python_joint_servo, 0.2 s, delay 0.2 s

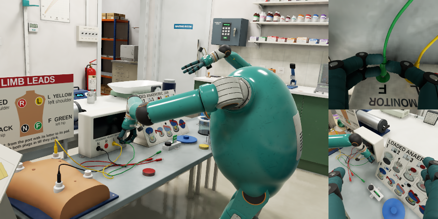R joints 16 87 37 139 -83 62 -66, 388 -236 418, 70 51 -50, 59 -81 0, 126, tips 0 -75 146, 12 74 147, -12 74 147. L joints 76 27 -58 70 58 -81 -46, 588 54 39, 22 -4 -98, 17 98 0, 4, tips 0 12 130, 12 -8 130, -12 -10 131. Torso joints 469. Base. Camera -238 1319 558, 43 -88 -21, -89 -45 6
right.servo_j([0.275, 1.513, 0.640, 2.418, -1.453, 1.089, -1.160])
right.gripper.move(0.126)
right.move_thumb(0.000, -0.075, 0.146)
right.move_index(0.012, 0.074, 0.147)
right.move_middle(-0.012, 0.074, 0.147)
left.servo_j([1.320, 0.471, -1.018, 1.219, 1.004, -1.414, -0.804])
left.gripper.move(0.004)
left.move_thumb(0.000, 0.012, 0.130)
left.move_index(0.012, -0.008, 0.130)
left.move_middle(-0.012, -0.010, 0.131)
torso.move(0.469)
base.move(0.000, 0.000, 0.000)

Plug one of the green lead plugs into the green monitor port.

right.servo_j([0.275, 1.514, 0.633, 2.414, -1.455, 1.085, -1.163])
left.servo_j([1.337, 0.447, -1.015, 1.152, 1.009, -1.397, -0.837])
left.gripper.move(0.000)
left.move_thumb(0.000, -0.004, 0.119)
left.move_index(0.012, 0.003, 0.124)
left.move_middle(-0.012, 0.005, 0.123)
